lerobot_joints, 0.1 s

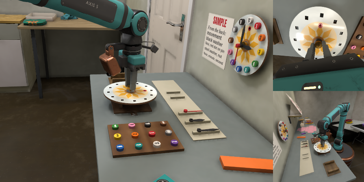R joints -28 -5 113 0 71 -166, 533 246 76, 0 0 -100, 24 -97 0, 24. Base. Camera 288 -531 414, 30 86 -41, 95 -31 5
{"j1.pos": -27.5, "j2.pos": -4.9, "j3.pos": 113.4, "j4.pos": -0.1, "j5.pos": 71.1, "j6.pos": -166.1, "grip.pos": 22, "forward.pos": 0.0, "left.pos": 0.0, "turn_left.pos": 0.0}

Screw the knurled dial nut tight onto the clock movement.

{"j1.pos": -27.6, "j2.pos": -4.6, "j3.pos": 113.8, "j4.pos": -0.1, "j5.pos": 70.4, "j6.pos": -166.1, "grip.pos": 14, "forward.pos": 0.0, "left.pos": 0.1, "turn_left.pos": 0.0}
